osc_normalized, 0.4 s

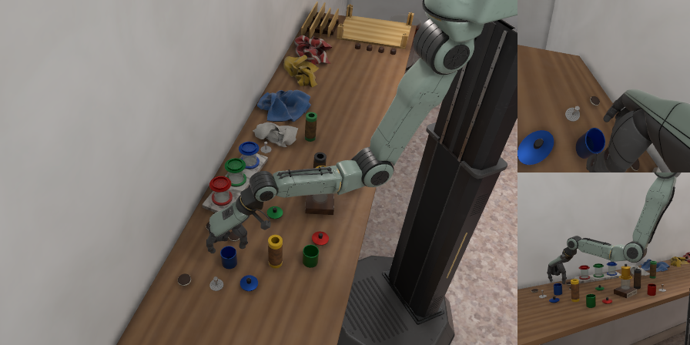R 675 -66 937, 0 0 -100, 98 -21 0, 49, tips 19 10 149, 20 103 150, 8 53 90, -13 48 80. Base. Camera 902 842 2180, -25 -67 -70, -93 38 -3

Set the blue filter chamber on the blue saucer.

[0.000, -0.001, -0.101, -0.002, -0.006, 0.000, 0.28, -0.001, 0.035, 0.000, 0.000, -0.035, 0.000, 0.000, 0.000, 0.000, 0.000, 0.000, 0.000, 0.000, 0.000, 0.000]
